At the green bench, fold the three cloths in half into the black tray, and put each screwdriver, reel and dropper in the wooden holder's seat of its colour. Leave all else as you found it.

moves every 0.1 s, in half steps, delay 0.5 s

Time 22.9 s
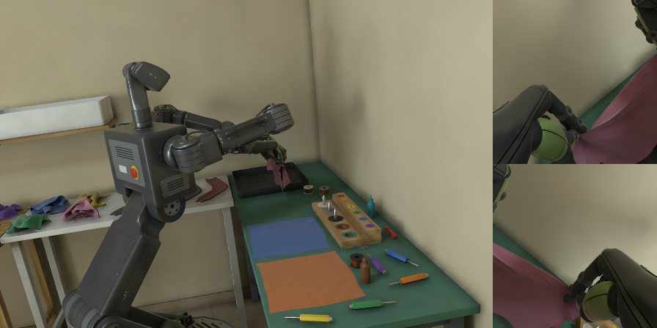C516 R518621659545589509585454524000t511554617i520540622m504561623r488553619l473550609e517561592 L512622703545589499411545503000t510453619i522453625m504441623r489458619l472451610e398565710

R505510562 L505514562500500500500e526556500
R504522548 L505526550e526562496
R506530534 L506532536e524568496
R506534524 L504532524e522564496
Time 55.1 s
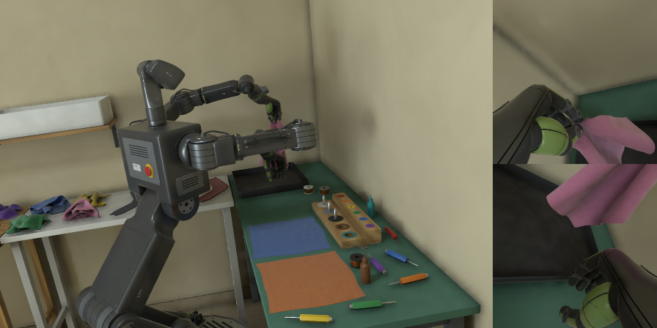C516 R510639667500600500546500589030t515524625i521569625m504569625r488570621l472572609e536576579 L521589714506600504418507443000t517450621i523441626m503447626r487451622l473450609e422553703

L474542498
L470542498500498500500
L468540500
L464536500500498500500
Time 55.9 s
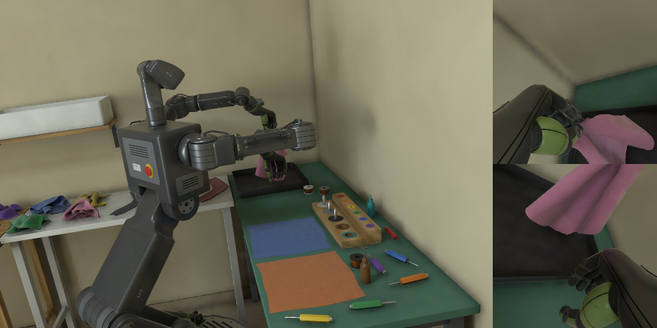C516 R510639667500600500546500589030t515524625i521569625m504569625r488570621l472572609e536576579 L513602714506600505419508441000t517450621i523441626m503447626r487451622l473450609e415558708

L460534498
L460534498500498500500
L460534498
L460534498
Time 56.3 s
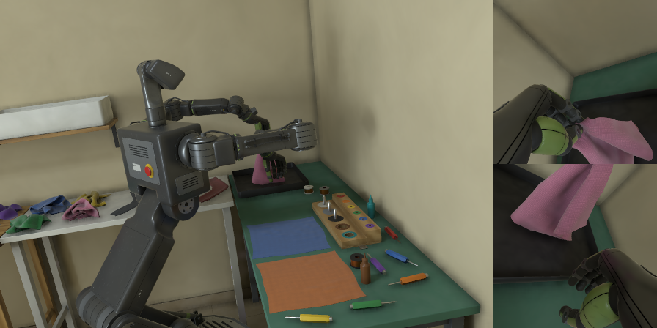C516 R510639667500600500546500589030t515524625i521569625m504569625r488570621l472572609e536576579 L505610715506600505420508441000t517450621i523441626m503447626r487451622l473450609e408562711

L460534498
L460534496500498500500
L460532496
L460532496
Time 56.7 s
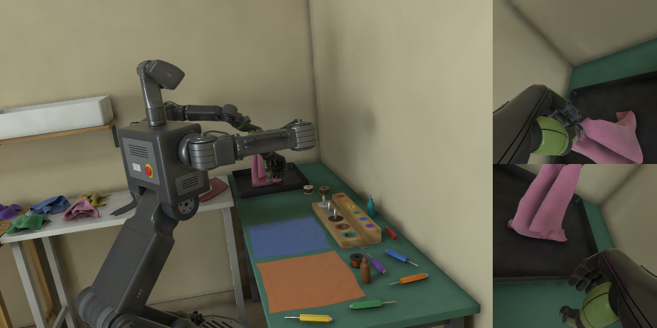C516 R510639667500600500546500589030t515524625i521569625m504569625r488570621l472572609e536577579 L496618714506600505421508439000t517450621i523441626m503447626r487451622l473450609e400565714

L458532496e468508502
L458532498
L458532498
L458532496
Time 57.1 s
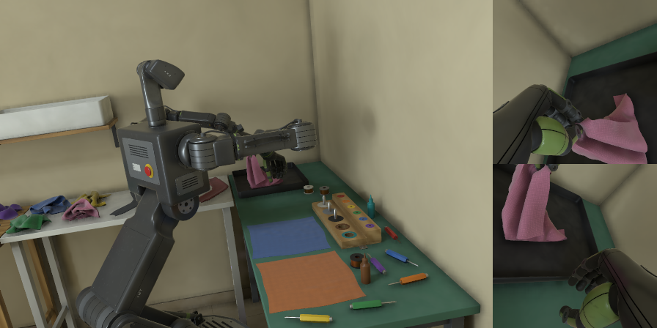C516 R510639667500600500546500589030t515524625i521569625m504569625r488570621l472572609e536577579 L488626714506600505421508439000t517450621i523441626m503447626r487451622l473450609e393569716

L460530496
L464528496
L468524496
L476516496
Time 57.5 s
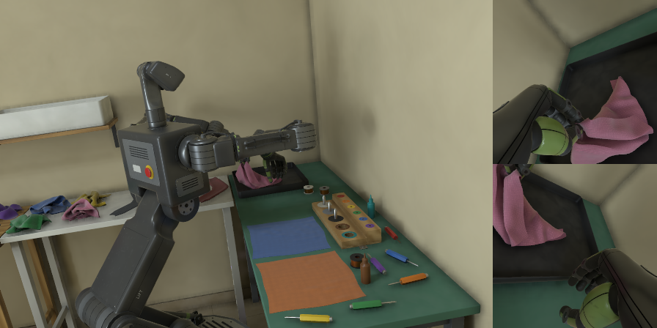C516 R510639667500600500546500589030t515524625i521569625m504569625r488570621l472572609e536577579 L479634714506600505422508439000t517450621i523441626m503447626r487451622l473450609e385572717

L486508496
L494502498
hold
hold
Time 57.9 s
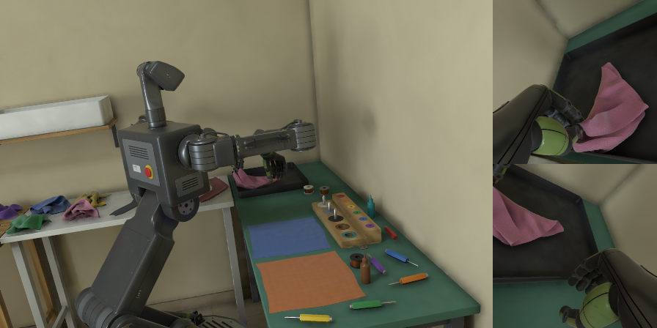C516 R510639667500600500546500589030t515524625i521569625m504569625r488570621l472572609e536577579 L470641713506600505422508439000t517450621i523441626m503447626r487451622l473450609e377576717

L500498498
hold
L502498498
hold
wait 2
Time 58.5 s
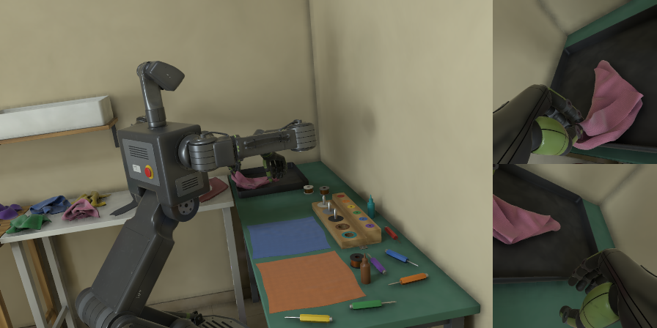C516 R510639667500600500546500589030t515524625i521569625m504569625r488570621l472572609e536577579 L468643713506600505421507439000t517450621i523441626m503447626r487451622l473450609e374577716

R500496498502502500500t500489500i500512500m500511500r500511500l500510500 L502494500
R498494498502504502500t500485500i500515500m500515500r500513500l501513501 L506488500
R498492498504506506500r500512500l501510500 L514478500
R498488498506510506500r500506500l500505500 L520472502
R498484496508512508500l500503500 L524466502500502500500
R498482496508514510500 L526462502
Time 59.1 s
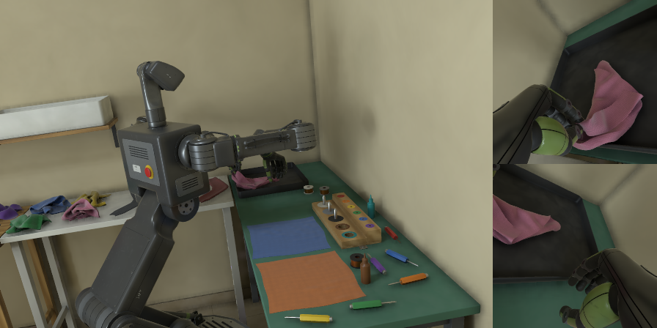C516 R510639667500600500546500589030t515524625i521569625m504569625r488570621l472572609e536577579 L468643713506600505421507439000t517450621i523441626m503447626r487451622l473450609e374577716

R498484496508514510500 L528458502502502500500
R496484498508514510500 L528460502
R498482498508514510500 L528460504
R498484498508516510500 L528460502500502498500
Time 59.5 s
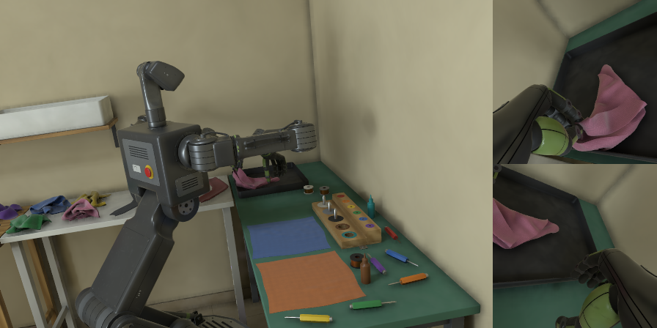C516 R510638667497600503550499586059t515510625i521584625m504584626r487584622l473585609e536577578 L471639714506600505422508438000t517450621i523441626m503447626r487451622l473450609e377575717

R496484498508516508500 L528460502
R496484496508514508500 L528460504
R496484496508514510500 L528460504500502500500
R496484498508514510500 L526460502
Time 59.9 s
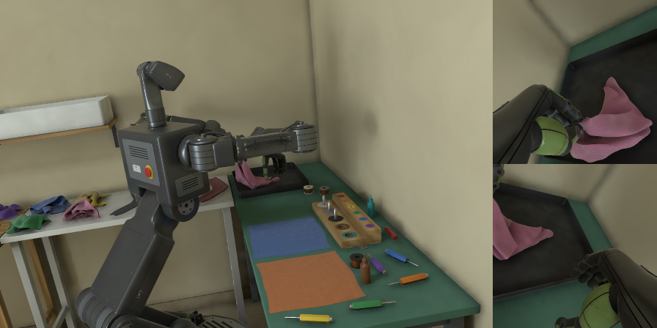C516 R509634667490599509559498580060t515509625i521584625m504584625r487585622l473587610e536578576 L477631715506600505421508440000t517450621i523441626m503447626r487451622l473450609e381572717

R496484498508514510500 L524460502e524476496
R494484496510514510500 L522458502
R494482496512516508500 L520456504500502500500
R494486496512516508500 L518456502
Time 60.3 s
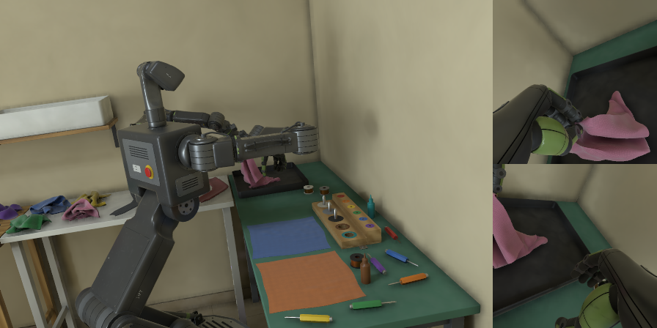C516 R509631667485597517569498573060t515509625i521584625m504584625r487585622l473587610e537579574 L483623716506600505420508440000t517450621i523441626m503447626r487451622l473450609e386568716

R494486498514516508500 L516452502500502500500
R492486496514516508500 L514454502
R494484496514516508500 L514452502502502500500
R492484498514516508500 L516452502
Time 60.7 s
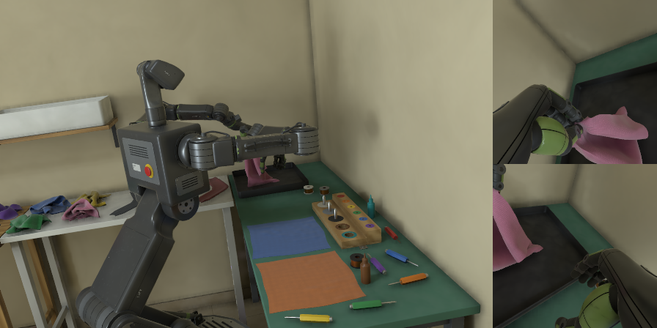C516 R508628667480595525576499565060t515509625i521584625m504584625r487585622l473587610e537579573 L489614717506600505420508441000t517450621i523441626m503447626r487451622l473450609e391563715

R494486498514516508500 L516454502500502500500
R492486498514516508500 L514454502
R492486496514516506500 L514454502500502498500
R492484496514514506500 L514454502500504498500
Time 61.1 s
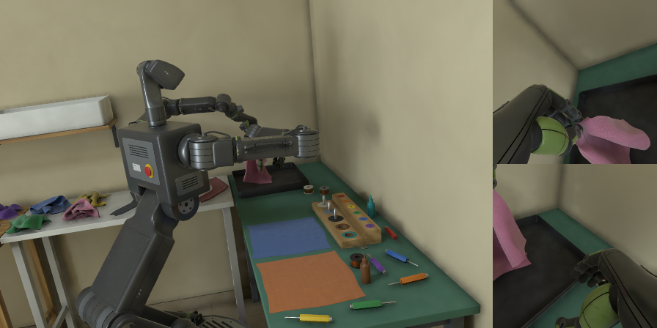C516 R507625667478590537584498554060t515509625i521584625m504584625r487585622l473587610e537581571 L493605718506600504419507442000t517450621i523441626m503447626r487451622l473450609e394559714

R494486498514514508500 L512460502
R494488498512512506500 L510464502
R494492498506508504500 L508474500
R496494498504504502500 L504484498
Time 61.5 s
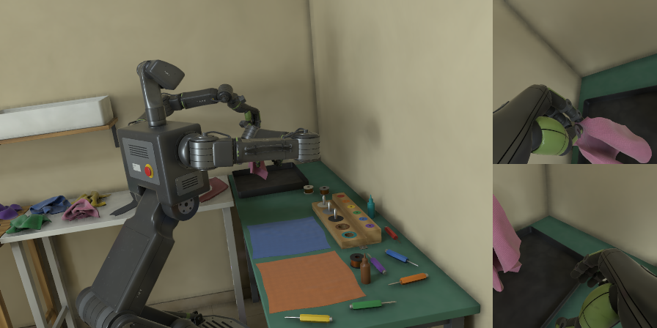C516 R506622667478584549590499543060t515509625i521584625m504584625r487585622l473587610e537584571 L497595718506600504418507444000t517450621i523441626m503447626r487451622l473450609e398555713

L500492500
hold
hold
hold
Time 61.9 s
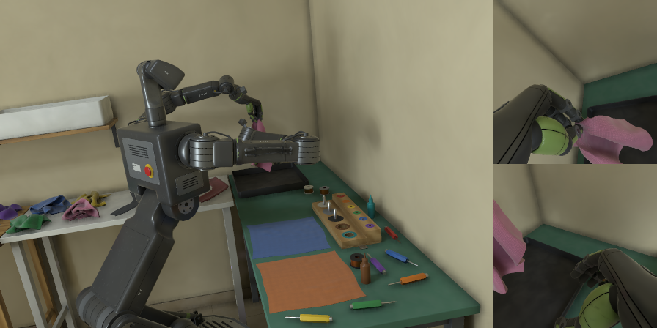C516 R504618667480577560595499532060t515509625i521584625m504584625r487585622l473587610e536586571 L500585719507600504417508445000t517450621i523442626m503447626r487451622l473450609e402552711

hold
hold
hold
L496498498
